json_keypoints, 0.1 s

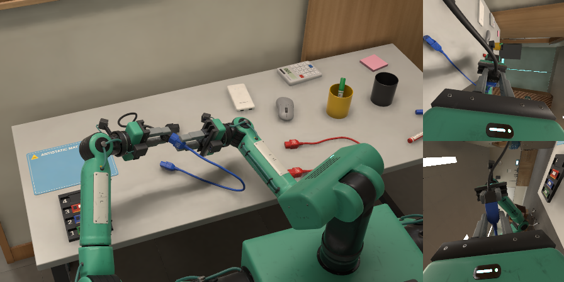R 672 137 202, -25 93 28, 12 32 -94, 27. L 697 183 221, 27 -92 -28, -13 -32 94, 27. Base. Camera -504 445 1349, 69 -23 -68, -31 -95 1
{"right": {"points": [701.3, 26.0, 168.5, 668.8, 129.8, 224.3, 674.5, 144.8, 179.6]}, "left": {"points": [664.7, 293.5, 254.6, 693.8, 175.2, 243.1, 699.8, 190.5, 198.6]}, "base": [0.0, 0.0, 0.000]}

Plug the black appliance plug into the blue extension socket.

{"right": {"points": [701.7, 32.0, 171.5, 671.9, 137.9, 222.9, 676.5, 149.8, 187.1]}, "left": {"points": [663.2, 284.9, 251.6, 691.0, 170.3, 227.1, 693.5, 176.7, 208.3]}, "base": [0.0, 0.1, 0.000]}
